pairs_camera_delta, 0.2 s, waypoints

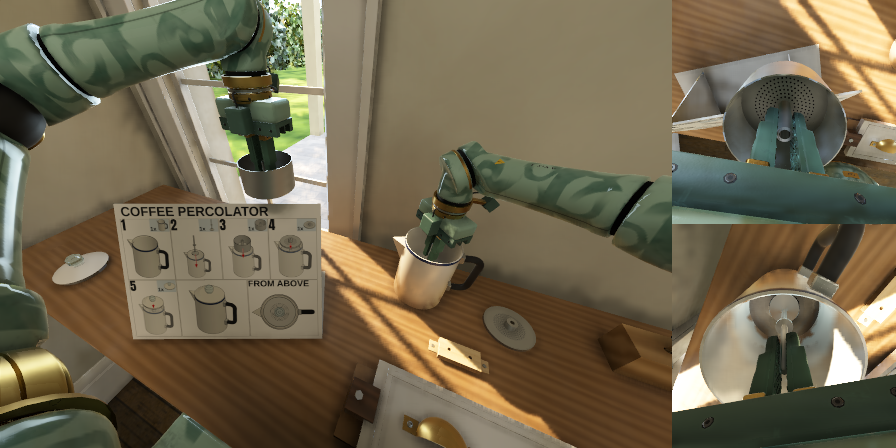R 220 67 521, -1 78 63, 35 59 -73, 7. L -132 -101 424, 0 79 62, 92 25 -32, 13. Base. Camera 518, 0 -78 -62

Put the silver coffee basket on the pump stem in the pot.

R: position x=+0 y=+2 z=+1 grip=-7 | L: position x=+0 y=+0 z=+0 grip=-13 | base forward=+0 left=+0 turn_left=+0.0
